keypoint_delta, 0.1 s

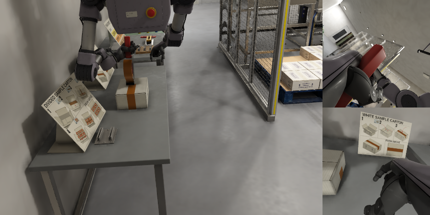R -76 638 1974, -13 93 -36, -91 3 41, 38, tips 15 10 124, 24 82 125, 5 44 74, -11 40 66, -27 37 60. L -177 455 1731, 98 -16 -8, -3 32 -95, 0, tips 14 -33 121, 20 -32 78, 5 -33 76, -10 -27 73, -25 -28 68. Base. Camera 814, -3 46 89, 100 7 0

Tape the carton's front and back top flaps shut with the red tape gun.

R500500500504500498496500501t500500500i500500500m500500500r500500500l500500500 L500509528499493501499494501t500499499i500499497m500500492r500500495l500500494 B500500500
